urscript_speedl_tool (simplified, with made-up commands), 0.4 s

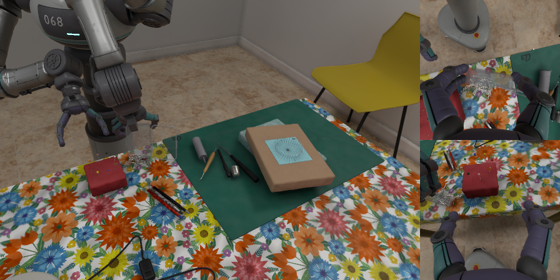R -244 418 487, 38 57 -73, -88 -1 -47, 79, tips 0 -46 96, 8 45 97, -8 45 97. L -129 405 505, 3 89 45, 96 -14 23, 50, tips 0 31 93, 8 -29 91, -8 -32 91. Camera 471, 5 64 76, 100 -7 0

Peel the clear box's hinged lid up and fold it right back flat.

right: speedl(in_tool([0.000, 0.000, 0.000, 0.00, 0.00, 0.00]), a=5)
right: rq_move(13)
right: set_thumb([0.000, 0.000, 0.000])
right: set_index([0.000, 0.000, 0.000])
right: set_middle([0.000, 0.000, 0.000])
left: speedl(in_tool([0.034, 0.005, 0.031, 0.12, -0.68, -0.05]), a=5)
left: rq_move(145)
left: set_thumb([0.000, 0.000, 0.000])
left: set_index([0.000, 0.000, 0.000])
left: set_middle([0.000, 0.000, 0.000])
